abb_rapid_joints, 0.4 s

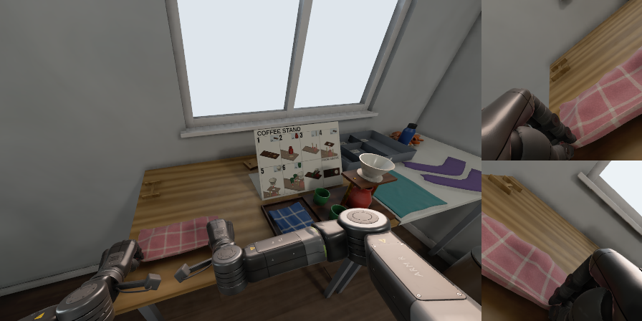R joints 72 21 -99 112 4 -83 94, 482 16 807, 37 5 -93, 92 13 37, 0, tips 14 38 125, 21 49 125, 4 47 125, -12 47 122, -28 49 109. L joints 41 61 -68 131 -4 -75 85, 449 244 807, 37 6 -93, -92 -13 -37, 0, tips 14 -40 125, 23 -49 125, 4 -50 126, -13 -47 121, -28 -49 109. Torso joints 244. Base. Camera 126 -11 1352, 82 -13 -55, -14 -99 1
T_ROB_R: MoveAbsJ [72.3,21.2,-99.2,112.3,4.3,-83.4,94.5], vmax, fine, tool0;
T_ROB_R: g_MoveTo 0.0;
T_ROB_R: Set_thumb [14.5,38.1,124.7];
T_ROB_R: Set_index [20.8,48.9,125.2];
T_ROB_R: Set_middle [3.9,47.4,124.9];
T_ROB_R: Set_ring [-12.5,47.3,121.8];
T_ROB_R: Set_little [-28.0,48.7,109.2];
T_ROB_L: MoveAbsJ [40.6,61.4,-67.7,131.2,-4.3,-74.5,85.2], vmax, fine, tool0;
T_ROB_L: g_MoveTo 0.0;
T_ROB_L: Set_thumb [14.1,-40.3,124.6];
T_ROB_L: Set_index [23.5,-49.0,125.3];
T_ROB_L: Set_middle [4.4,-49.7,126.4];
T_ROB_L: Set_ring [-13.0,-47.4,121.1];
T_ROB_L: Set_little [-28.0,-49.4,109.4];
Set_torso [243.7];
Set_base [0.0,0.0,0.0];

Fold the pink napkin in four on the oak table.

T_ROB_R: MoveAbsJ [71.0,21.5,-99.9,114.5,2.8,-85.4,95.1], vmax, fine, tool0;
T_ROB_R: Set_thumb [18.7,68.3,110.9];
T_ROB_R: Set_index [19.1,31.5,117.0];
T_ROB_R: Set_middle [4.8,40.6,121.2];
T_ROB_R: Set_little [-27.9,48.7,109.2];
T_ROB_L: MoveAbsJ [39.5,61.9,-69.2,133.3,-6.5,-76.1,86.7], vmax, fine, tool0;
T_ROB_L: Set_thumb [18.5,-70.6,109.9];
T_ROB_L: Set_index [18.7,-33.4,117.4];
T_ROB_L: Set_middle [4.9,-39.6,121.4];
T_ROB_L: Set_ring [-12.9,-48.2,121.1];
T_ROB_L: Set_little [-28.0,-49.3,109.4];
